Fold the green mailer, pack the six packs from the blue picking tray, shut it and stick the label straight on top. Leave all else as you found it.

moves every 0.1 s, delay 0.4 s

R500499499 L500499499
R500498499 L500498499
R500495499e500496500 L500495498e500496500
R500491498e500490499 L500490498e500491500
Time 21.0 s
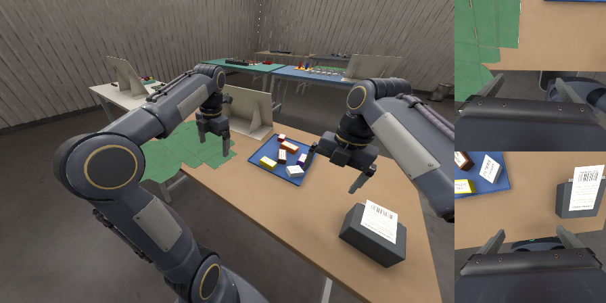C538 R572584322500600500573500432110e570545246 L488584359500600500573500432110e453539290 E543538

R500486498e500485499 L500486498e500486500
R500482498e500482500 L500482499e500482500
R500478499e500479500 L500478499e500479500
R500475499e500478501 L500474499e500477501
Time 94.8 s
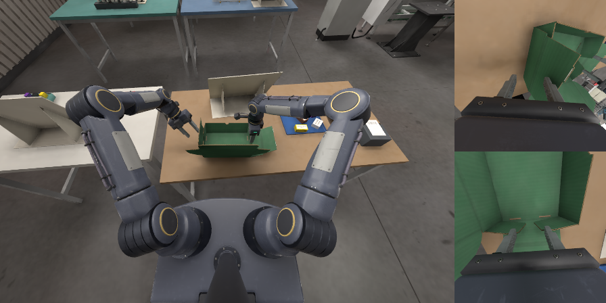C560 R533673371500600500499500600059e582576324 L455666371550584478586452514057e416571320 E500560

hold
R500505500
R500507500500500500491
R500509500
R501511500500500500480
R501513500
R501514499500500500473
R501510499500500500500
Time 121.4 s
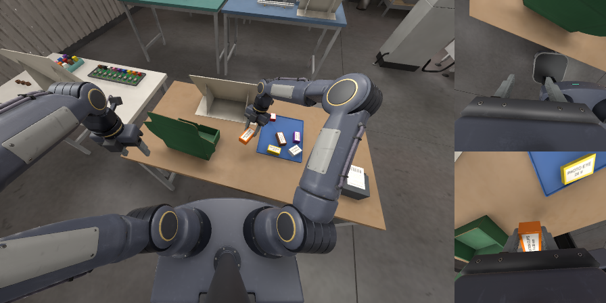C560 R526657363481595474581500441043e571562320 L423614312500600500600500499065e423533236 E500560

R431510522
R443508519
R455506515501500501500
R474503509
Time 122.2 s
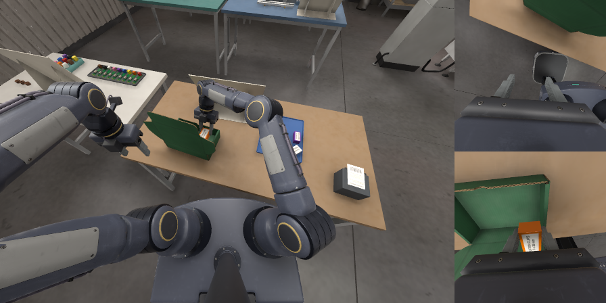C560 R470663371489594469594500466043e526588331 L423614311500600500600500499065e423533236 E500560

hold
R501499500
R502499500
hold
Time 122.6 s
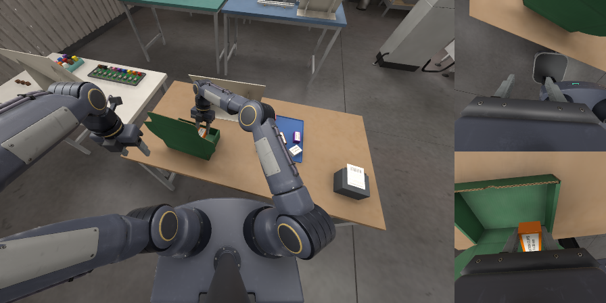C560 R467664372489595470594500466043e523590331 L423614311500600500600500499065e423533236 E500560

hold
hold
R499512495
R498526490
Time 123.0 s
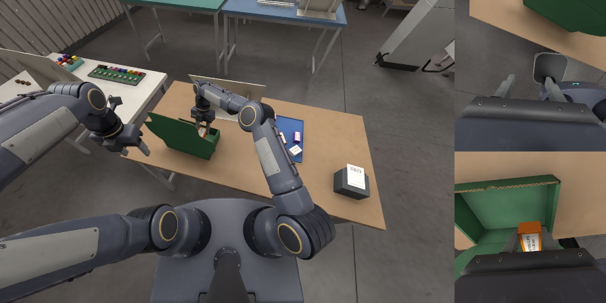C560 R468664372489595470594500466043e523591331 L423614311501600500600499499065e423533236 E500560

R498536487
R498535489500500500500
R499536491
R500535494
R501528497
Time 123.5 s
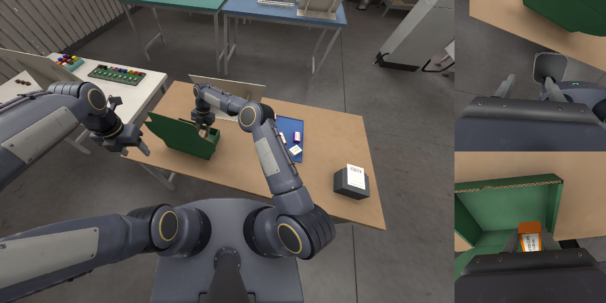C560 R467669370489595470594500466043e523592331 L423614311501600500600499499065e423533236 E500560

R500521498500500500514
R500511499
hold
hold
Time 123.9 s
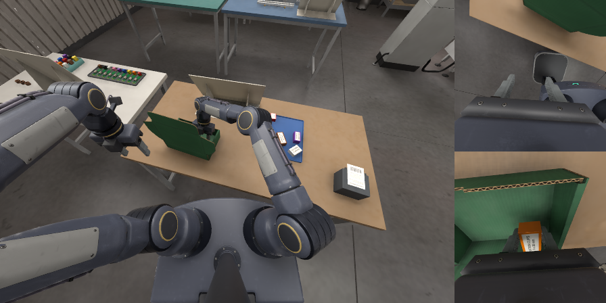C560 R466684367489595469594500466043e523598332 L423614311501600500600499499065e423533236 E500560

R501499499
hold
hold
hold
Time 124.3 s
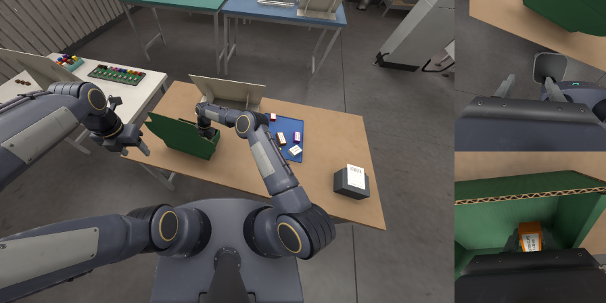C560 R466690367489595469594500466047e521602332 L423614311501600500600499499065e423533236 E500560

R502478501e507489500
R503456503
R505437510
R509430512
R523432510
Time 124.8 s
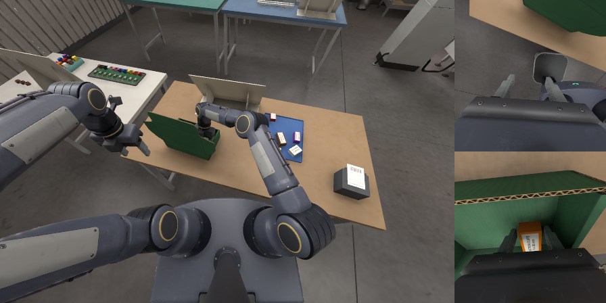C560 R466690367489595469594500466057e521602333 L423614311501600500600499499065e423533236 E500560

R540440502
R559453491
R568468480e564451487
R573477474501498500500e566455480
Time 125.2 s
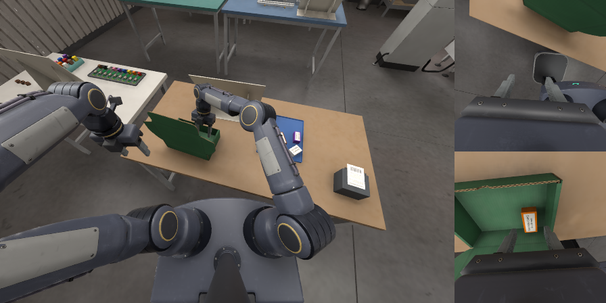C560 R469664371489595470594500466057e525591331 L423614311501600500600499499065e423533236 E500560

R574479472503496499503e562457471
R573479471505494499500
R570478469506493499504
R568477464507492498500
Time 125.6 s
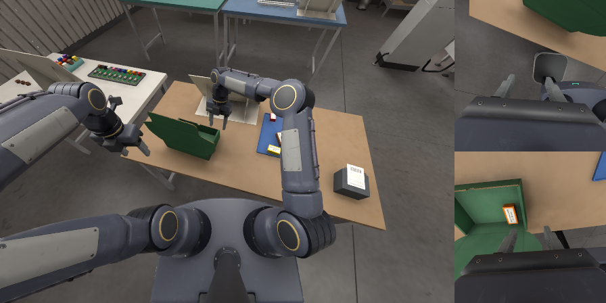C560 R492647367489595470594500466057e544571328 L423614311501600500600499499065e423533236 E500560

R564476460507492498505
R561475457507492498500
R560474454507492498500
R558474453507492498500
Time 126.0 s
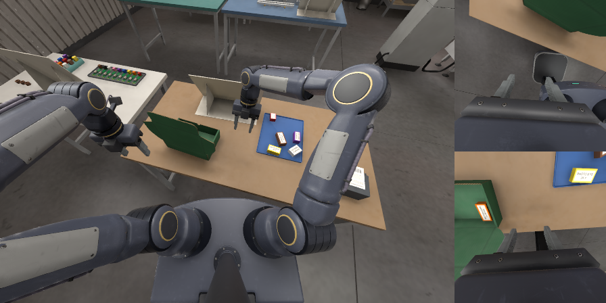C560 R521638355492597477597502474059e567553313 L423614311501600500600499499065e423533236 E500560

R558474452507492498503
R557474453507492498500
R556475455506492498500
R550477459505493499500
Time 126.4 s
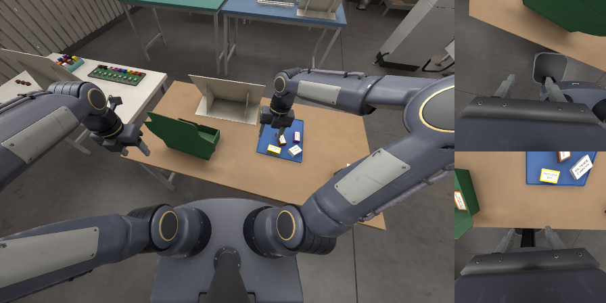C560 R546628337496599487599502485062e580539286 L423614312501600500600499499065e423533236 E500560

R541481467505494499500
R523489481
R509496493
hold
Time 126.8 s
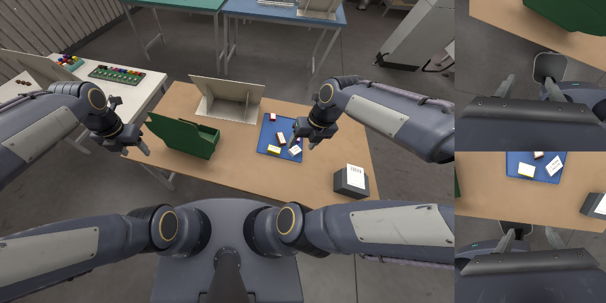C560 R569617319499600497600501496065e578532252 L423614312500600500600500499065e423533237 E500560

hold
hold
hold
hold
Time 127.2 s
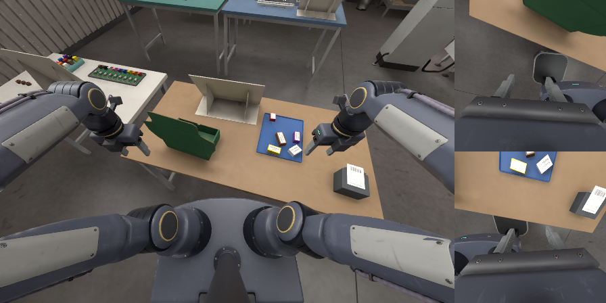C560 R577614312500600500600500500065e573532237 L423614312500600500600500499065e423533237 E500560

R500500500
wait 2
R500500499
hold
B501504497
B504515488
B508531475
B512544464
R495499501 B514551458
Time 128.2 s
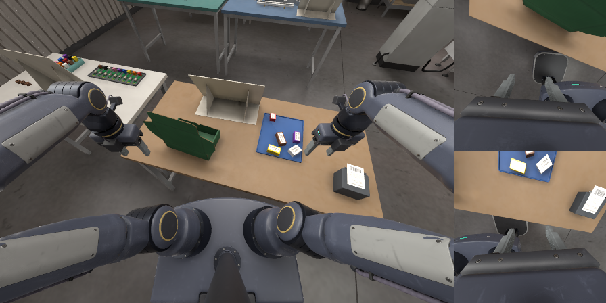C560 R577614312500600500600500500065e573531238 L423614312500600500600500499065e423533237 E500560

B514550459
B512543464
B508531475
B504516487
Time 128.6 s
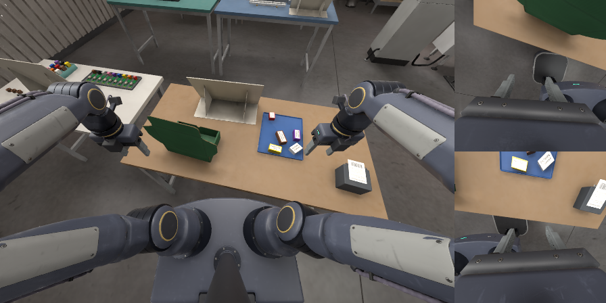C560 R577614312500600500600500500065e572531238 L422614312500600500600500499065e422533237 E500560

hold
hold
hold
hold
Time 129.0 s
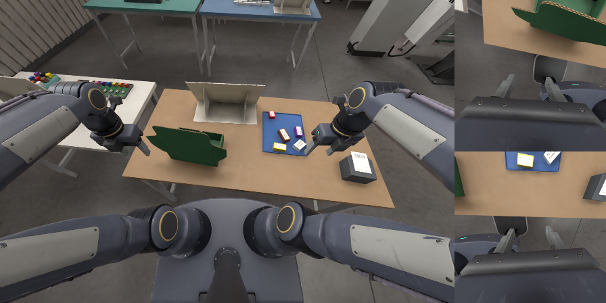C560 R578614312500600500600500500065e574531237 L423614312501600500600499499065e424533237 E500560

hold
hold
hold
R499508520502500500500
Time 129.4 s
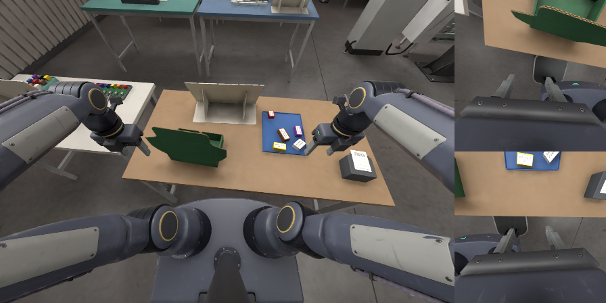C560 R577614312500600500600500500065e572531238 L423614312500600500600500499065e422533237 E500560

R497516542504500500500
R495524560505499500500
R494527570506499500500
R493530576507499500500
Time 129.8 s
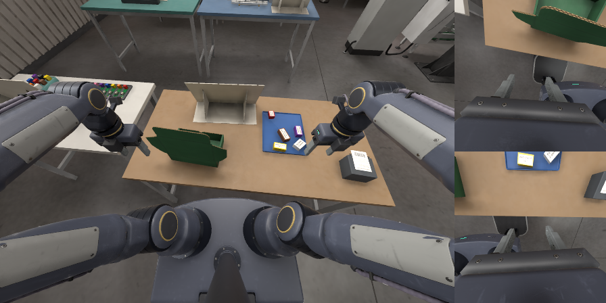C560 R577614312500600500600500500065e573531238 L423614312500600500600500499065e423533237 E500560

R494530577508500500500
R494529576508500500500
R494529576508499500500
R493529576508499500500
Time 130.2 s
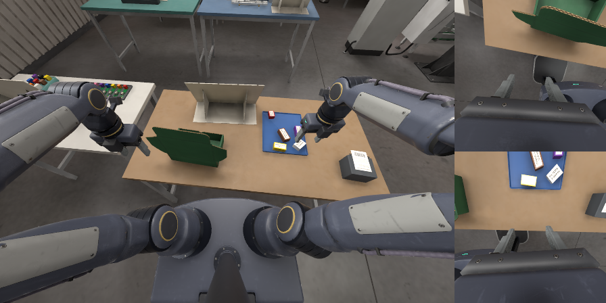C560 R576623334500600506600500501065e581533259 L423614312500600500600500499065e423533237 E500560

R494529576508500500497
R494529576508500500500
R494529577508499500496
R494528575508499500500
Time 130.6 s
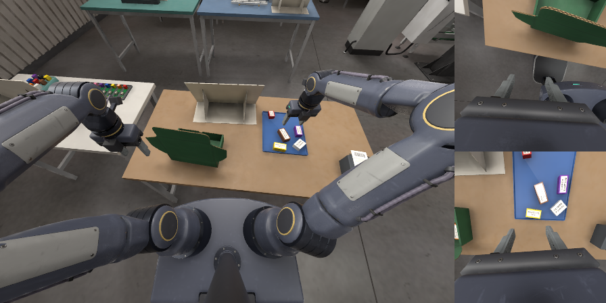C560 R573635365499599515600500501065e586542287 L423614312500600500600500499065e423533237 E500560

R495530575508500500500e484560550
R499538567508500499500e484566544
R503546556507500499500
R509547533506499500500
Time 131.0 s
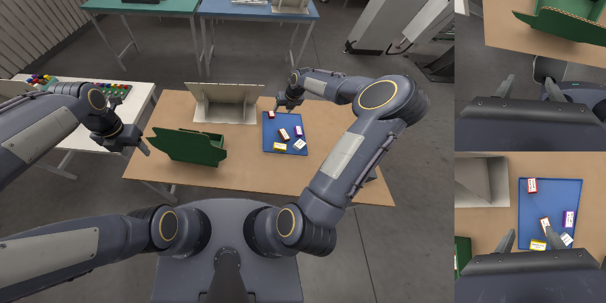C560 R570648396499597524600501502065e583559311 L423614312500600500600500499065e423533236 E500560

R512542515
R510525504
hold
hold
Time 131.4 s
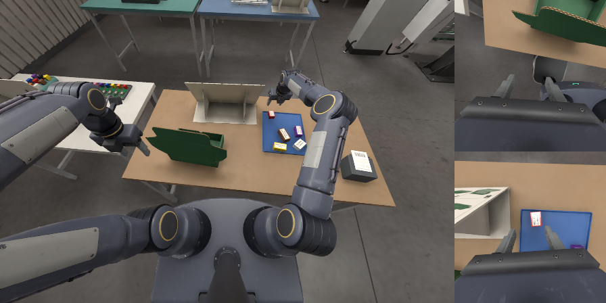C560 R570663424499595532600500503061e576585330 L423614311500600500600500499065e423533236 E500560

hold
hold
hold
hold
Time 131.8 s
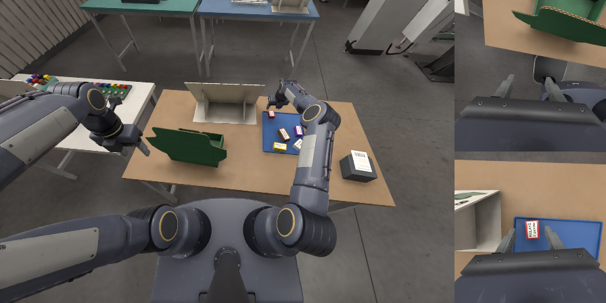C560 R573675428498594535600501504061e576595333 L423614311500600500600500499065e423533236 E500560

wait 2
R501509498
R502519497
R503526497
R502526498
R501523499
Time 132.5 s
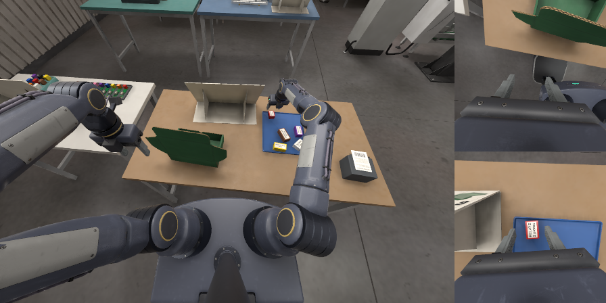C560 R573675428498593536600500503061e576595333 L423614311500600500600500499065e423533236 E500560

R499519499
R500511499
hold
hold
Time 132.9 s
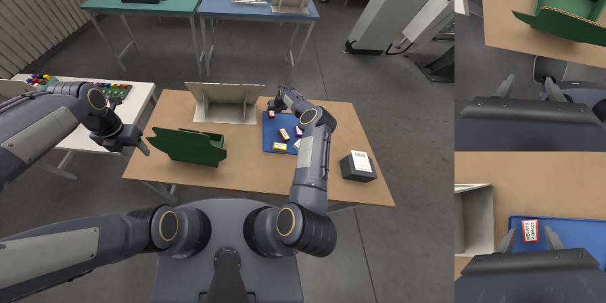C560 R574686427498594535600500503061e576600333 L423614311500600500600500499065e423533236 E500560

R499499499500501500463
hold
hold
hold
hold
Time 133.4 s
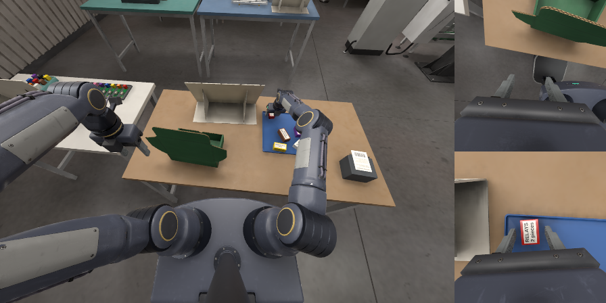C560 R574690427498593536600500503061e576604334 L423614311500600500600500499065e423533236 E500560

hold
hold
hold
R500478499
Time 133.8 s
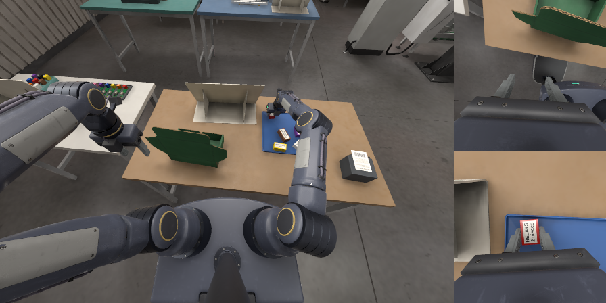C560 R574690427499593536600500503035e575604334 L423614311500600500600500499065e423533236 E500560

R500456499500498500500
R499439499501490500500
R496440495500479500500
R491443488500465500500
R483453479500455500500
R475468469500450500500
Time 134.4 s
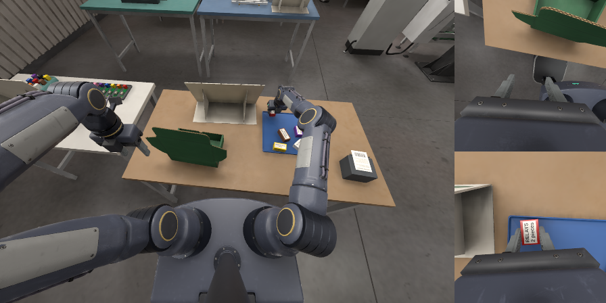C560 R574681427499593536600500503035e576598333 L423614311500600500600500499065e423533236 E500560

R470481461500448500500e519491488
R467492456500448500500e517496491
R466499453499448501500
R467502452499448501500
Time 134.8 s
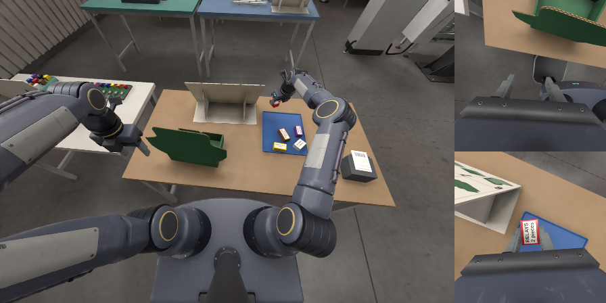C560 R570659423483593532588500547035e583587328 L423614311500600500600500499065e423533236 E500560

R467503452499447500500
R469502453500449500500
R469502452500448500500
R471501453500448500500
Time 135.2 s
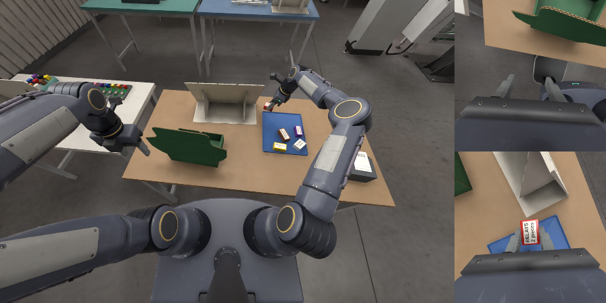C560 R557654407467593513535500594035e589583323 L423614311500600500600500499065e423533236 E500560

R471502455500449500500e490501506
R469502456499449500500e486503508
R467503459499451500500
R457504465500459500500
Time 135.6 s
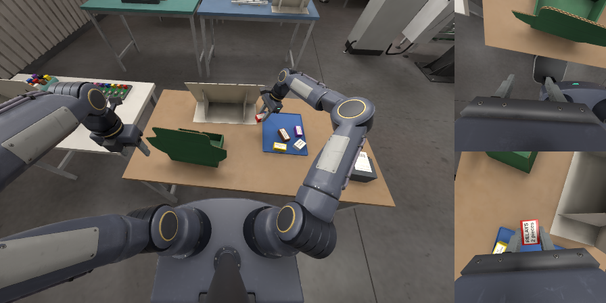C560 R544655387467593486461500592035e589582323 L423614311500600500600500499065e423533236 E500560

R446505474500472500500
R434507487500485500500
R427509500
R427510507
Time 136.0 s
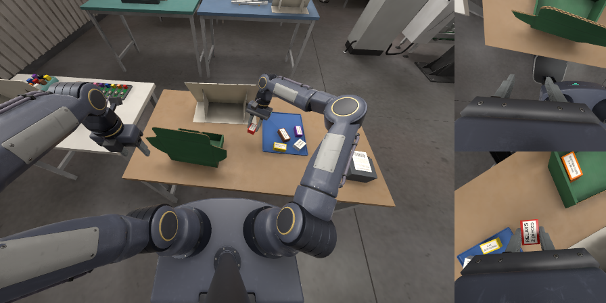C560 R531657369485593467410500543035e583582326 L423614311500600500600500499065e423533236 E500560

R429509509
R439508508
R452506507
R474503504
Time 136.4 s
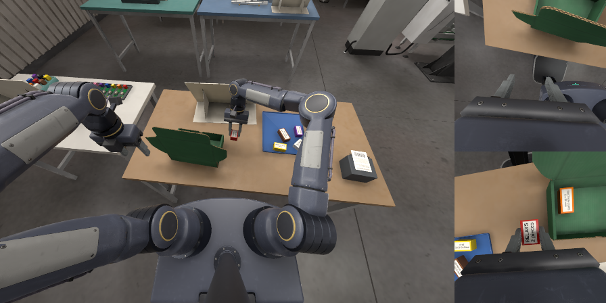C560 R506660364494593464401500517035e565586333 L423614311500600500600500499065e423533236 E500560

hold
R501499500
hold
R501502499
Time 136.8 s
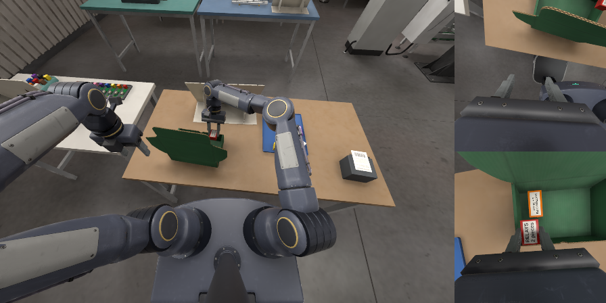C560 R480663367494593464401500517035e541594336 L423614311500600500600500499065e423533236 E500560

R501518499e500514503
R501536499
R501547499
R501547499
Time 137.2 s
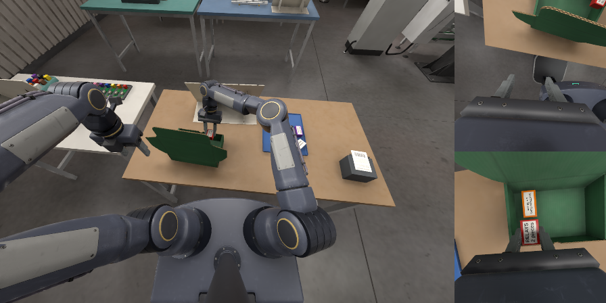C560 R478664368494593465402500518035e538595336 L423614311500600500600500499065e423533236 E500560

R501540499
R501532499501500500513
R501518500
hold
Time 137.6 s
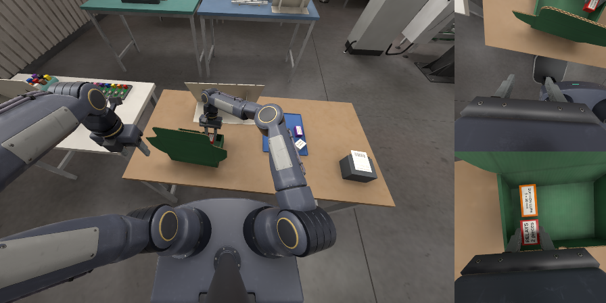C560 R478676367494593464402500518035e537602337 L423614311500600500600500499065e423533236 E500560

hold
hold
hold
hold
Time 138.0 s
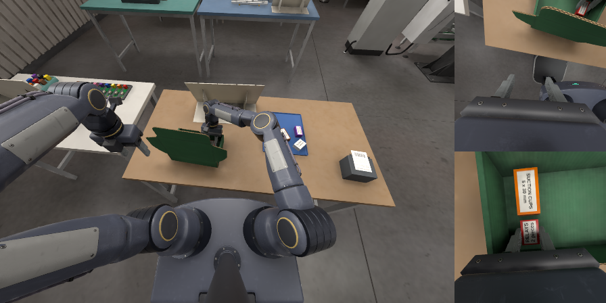C560 R478690367494593465402500518035e536610337 L423614311500600500600500499065e423533236 E500560

hold
R501478499
R501455499
R501434499
R505430497e511465497
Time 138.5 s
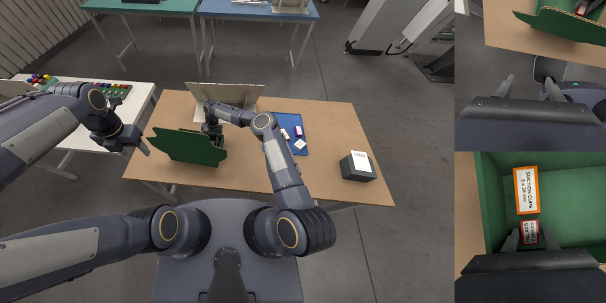C560 R478690368494593465402500518048e535610337 L423614311501600500600499499065e423533236 E500560

R525437495e530464497
R546454492500504500500
R557476491501522498500
R556493491503541496504
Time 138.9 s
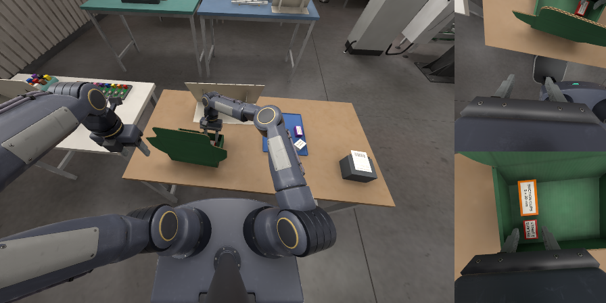C560 R478675368494594465402500518048e538600337 L423614311501600500600499499065e423533236 E500560

R554503492503551495500
R554503493504553496506
R555504494504553495500
R554503496504552495508
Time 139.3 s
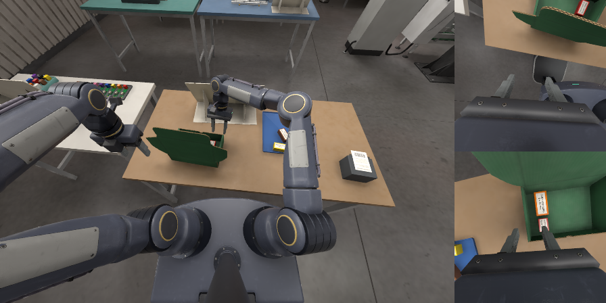C560 R492655365491594468404501529048e557585334 L423614311501600500600499499065e423533236 E500560

R555503499502552494500
R556502501500552494503
R557502504498552494500e510480475
R558502505497553494500e506484480
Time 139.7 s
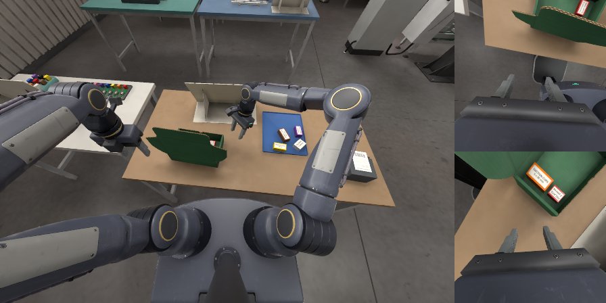C560 R514657363479597485449502586054e580570322 L423614311501600500600499499065e423533236 E500560

R558502506496553494500e501487486
R557501506496552493505e498489490
R558501506496553494500
R557501505495552495500
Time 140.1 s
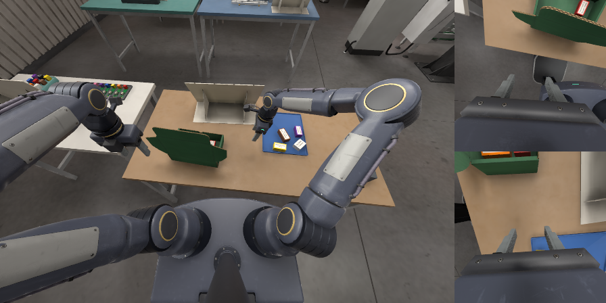C560 R537658363483598502522502598059e587558309 L423614312500600500600500499065e423533237 E500560

R557501505494553498500
R555502505493553500504
R555503504493553501500
R554506503493553501500
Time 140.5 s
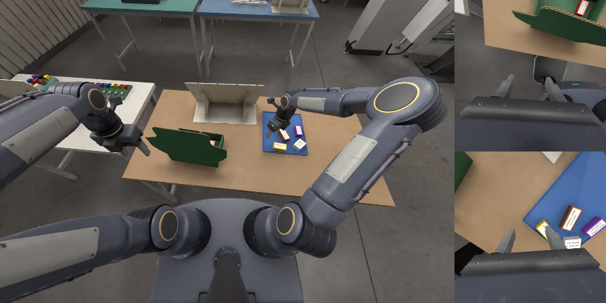C560 R561659366494600505582502557064e587554304 L423614312500600500600500499065e423533236 E500560

R549515502493551501500
R544525501493549501500
R535534500496534501500
R525535499499516500500
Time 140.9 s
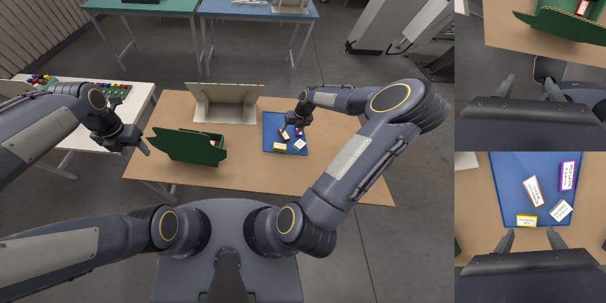C560 R584660368497600498599503483068e589556305 L423614312500600500600500499065e423533236 E500560

R512522498
R503507498
hold
hold
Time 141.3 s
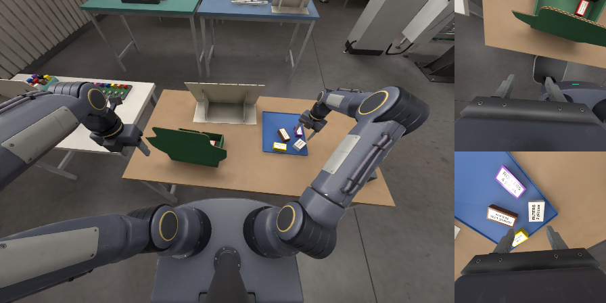C560 R602669369492599493568500427068e593565311 L423614312500600500600500499065e423533236 E500560

R500499499500500500500
hold
R500505499
R501514497
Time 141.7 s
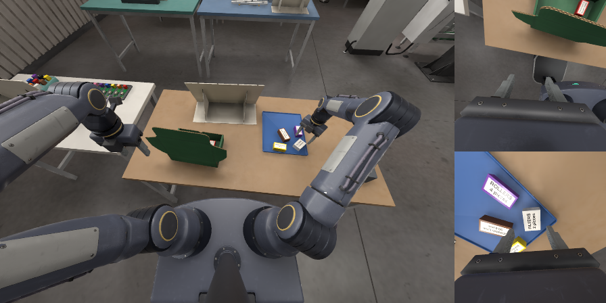C560 R605675369492599493566500425068e594569312 L423614311500600500600500499065e423533236 E500560

R502522496
R502526497e507517506
R501525499
R501522499
R500515500
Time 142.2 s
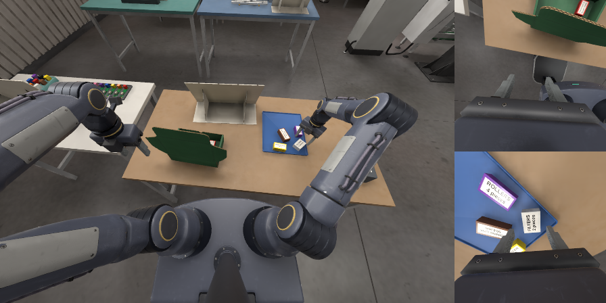C560 R606679368492599493566500425068e595571313 L423614312500600500600500499065e423533236 E500560

R499507499
hold
hold
R500499499500500500465
